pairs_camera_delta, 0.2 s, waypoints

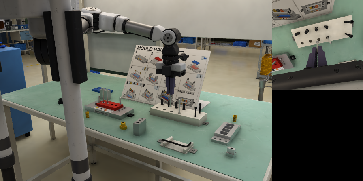R 143 2 1075, 3 95 30, 81 15 -56, 5. Base. Camera 452, -2 -95 -30

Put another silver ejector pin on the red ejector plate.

position x=-40 y=-31 z=+5 rotation rx=-0.1 ry=+0.0 rz=+0.1 grip=-5 | base forward=+0 left=+0 turn_left=+0.0
